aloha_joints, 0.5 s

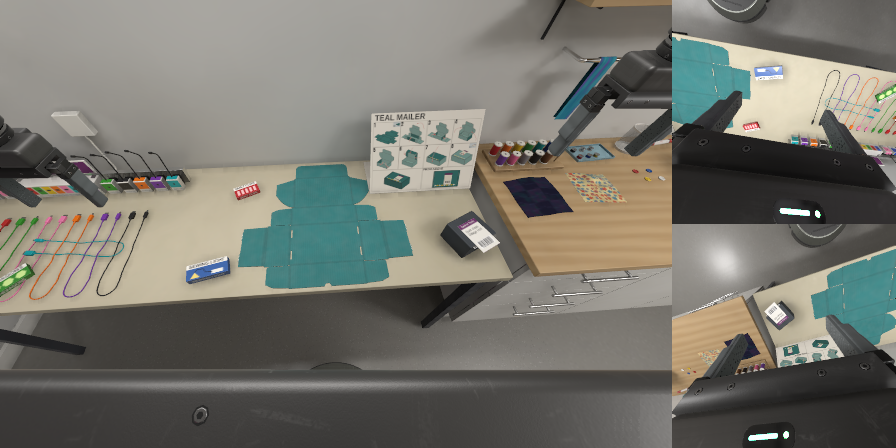R joints -24 138 34 112 -71 39 143, 443 -399 536, 0 0 -100, 0 100 0, 110. L joints 147 62 -139 114 -84 23 133, 416 479 443, 0 0 -100, 0 100 0, 110. Torso joints 940. Base. Head 0 55. Camera 126 0 785, 57 0 -82, 0 -100 0
[2.558, 1.081, -2.430, 1.991, -1.460, 0.394, 2.314, 1.00, -0.414, 2.408, 0.586, 1.949, -1.245, 0.686, 2.488, 1.00, 0.940, 0.000, 0.000, 0.000, 0.001, 0.961]

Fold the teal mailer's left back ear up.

[2.571, 1.090, -2.430, 2.005, -1.468, 0.394, 2.319, 1.00, -0.401, 2.401, 0.587, 1.964, -1.249, 0.686, 2.494, 1.00, 0.940, 0.117, 0.003, 0.062, 0.001, 0.960]
